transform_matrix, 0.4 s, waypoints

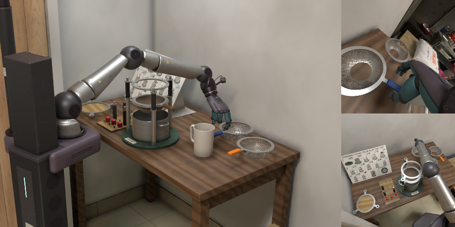R 657 -328 98, 1 7 -100, -22 -97 -7, 56, tips 14 11 124, 24 82 126, 6 82 125, -10 40 66, -21 39 60. Base. Camera -1103 -1334 937, 75 55 -36, 59 -81 1
matrix: 0.975 -0.224 0.015 0.657 -0.224 -0.972 0.071 -0.328 -0.001 -0.072 -0.997 0.098; gripper: 0.056; thumb: 0.014 0.011 0.124; index: 0.024 0.082 0.126; middle: 0.006 0.082 0.125; ring: -0.010 0.040 0.066; little: -0.021 0.039 0.060
base: 0.000 0.000 0.000

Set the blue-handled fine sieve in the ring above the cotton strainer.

matrix: 0.972 -0.234 0.020 0.658 -0.235 -0.968 0.082 -0.329 0.000 -0.085 -0.996 0.096; gripper: 0.057; thumb: 0.015 0.011 0.124; little: -0.021 0.039 0.059
